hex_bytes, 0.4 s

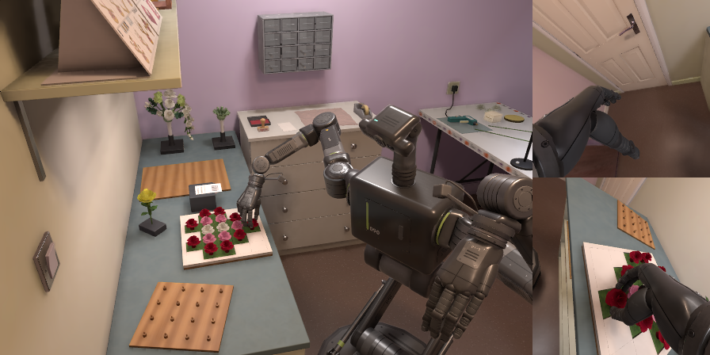R -78 917 1337, -1 100 0, -47 0 -88, 36, tips 15 19 124, 24 69 125, 6 72 125, -10 40 64, -22 39 58. L 303 553 523, 0 100 0, 74 0 67, 96, tips 15 12 123, 21 -106 124, 4 -106 125, -13 -107 122, -28 -104 102. Base. Camera 973, -1 48 88, 100 3 0

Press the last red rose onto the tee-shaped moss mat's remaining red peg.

7FF800874800800800C768008008008008008008007F37FF80080D7F27FD80D7EE7F7806800800800800000800800800800800800800800800800800800800800800800800800
